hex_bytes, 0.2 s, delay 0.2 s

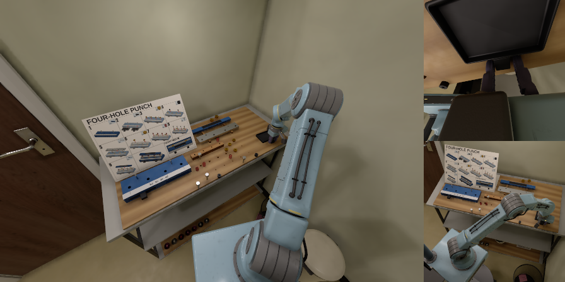R 340 613 614, 0 100 0, 90 0 43, 30. Head -12 45. Camera 642, 0 71 71, 100 0 0

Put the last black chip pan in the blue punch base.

800800800800800800FFF800800
